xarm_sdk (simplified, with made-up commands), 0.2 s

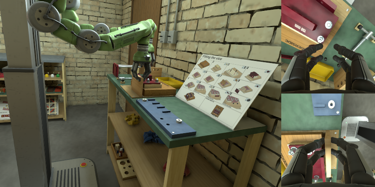R 441 -110 958, 0 0 -100, -100 0 0, 8, tips 18 -12 146, 18 12 146, -18 11 146, -18 -12 146. L 564 113 999, 0 0 -100, -50 86 0, 27, tips 18 22 146, 18 -21 147, -18 -22 147, -18 22 147. Base. Camera 92 -975 1153, 37 88 -29, 93 -36 8
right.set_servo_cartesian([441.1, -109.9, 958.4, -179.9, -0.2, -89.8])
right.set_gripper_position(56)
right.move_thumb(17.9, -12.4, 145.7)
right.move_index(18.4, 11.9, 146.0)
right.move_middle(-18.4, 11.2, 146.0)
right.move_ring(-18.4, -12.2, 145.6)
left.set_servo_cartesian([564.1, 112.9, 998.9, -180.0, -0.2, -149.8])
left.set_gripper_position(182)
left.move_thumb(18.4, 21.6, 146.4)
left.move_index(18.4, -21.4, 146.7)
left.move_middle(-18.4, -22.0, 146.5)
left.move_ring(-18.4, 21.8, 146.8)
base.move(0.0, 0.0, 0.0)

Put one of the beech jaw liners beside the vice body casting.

right.set_servo_cartesian([445.1, -109.0, 956.8, -180.0, -0.2, -90.3])
right.set_gripper_position(0)
right.move_thumb(18.1, 12.2, 132.9)
right.move_index(18.4, -22.1, 124.3)
right.move_middle(-18.4, -23.4, 124.2)
right.move_ring(-18.4, 21.1, 125.0)
left.set_servo_cartesian([564.2, 113.0, 998.8, -180.0, -0.2, -149.8])
left.set_gripper_position(188)
left.move_thumb(18.4, 22.3, 147.2)
left.move_index(18.4, -21.7, 146.8)
left.move_middle(-18.4, -22.4, 146.7)
left.move_ring(-18.4, 21.5, 146.9)
base.move(0.0, 0.1, 0.0)
